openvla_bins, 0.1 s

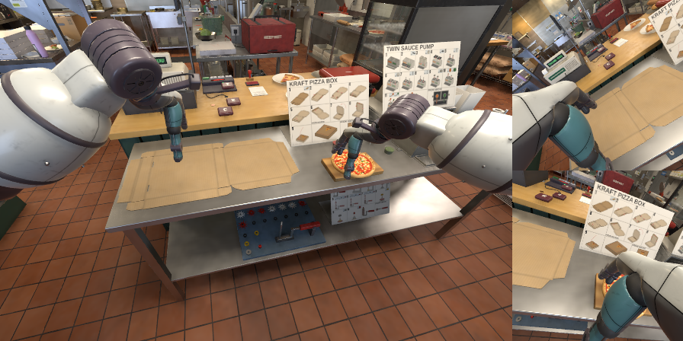R 297 -33 733, -19 77 61, 6 -61 79, 119, tips 21 -14 152, 30 130 154, 6 130 154. L -203 -85 560, 0 73 69, 20 67 -71, 119, tips 21 14 152, 30 -130 154, 6 -130 154. Base. Head -11 42. Camera 612, 0 -74 -67

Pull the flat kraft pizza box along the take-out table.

117 125 131 127 125 124 255 128 128 128 128 128 128 128 128 128 128 128 128 128 128 128 255 128 128 128 128 128 128 128 128 128 128 128 128 128 128
